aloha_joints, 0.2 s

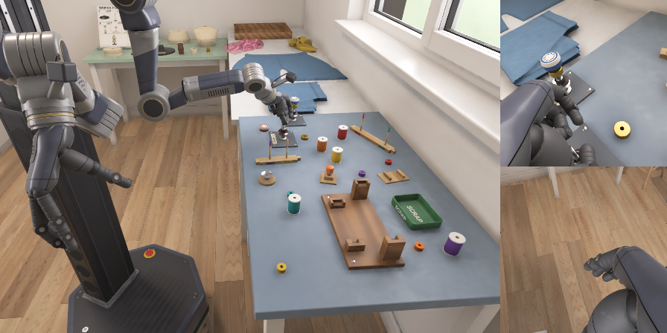R joints -76 39 86 141 -54 -97 64, 347 -274 255, 52 20 -83, -15 -94 -32, 96, tips 15 -12 123, 21 106 124, 4 106 125, -13 107 122, -28 104 102. L joints 13 5 15 94 -29 -65 79, 430 470 68, 40 3 -92, 9 -100 0, 13, tips 17 -27 106, 18 -67 108, 7 -44 73, -10 -40 65, -22 -40 58. Torso joints 652. Base. Camera 704 -524 591, -32 76 -57, 92 39 -1
[0.229, 0.079, 0.270, 1.633, -0.509, -1.130, 1.377, 0.14, 0.017, -0.027, 0.106, 0.018, -0.067, 0.108, 0.007, -0.044, 0.073, -0.010, -0.040, 0.065, -0.022, -0.040, 0.058, -1.333, 0.678, 1.507, 2.453, -0.949, -1.696, 1.108, 1.00, 0.015, -0.012, 0.123, 0.021, 0.106, 0.124, 0.004, 0.106, 0.125, -0.013, 0.107, 0.122, -0.028, 0.104, 0.102, 0.652, 0.000, 0.000, 0.000]

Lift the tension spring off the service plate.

[0.228, -0.103, 0.273, 1.754, -0.454, -0.971, 1.476, 0.14, 0.017, -0.028, 0.106, 0.017, -0.067, 0.108, 0.007, -0.044, 0.074, -0.010, -0.040, 0.066, -0.021, -0.040, 0.058, -1.331, 0.678, 1.506, 2.450, -0.949, -1.695, 1.109, 1.00, 0.015, -0.012, 0.123, 0.021, 0.106, 0.124, 0.004, 0.106, 0.125, -0.013, 0.107, 0.122, -0.028, 0.104, 0.102, 0.652, 0.000, 0.000, 0.000]
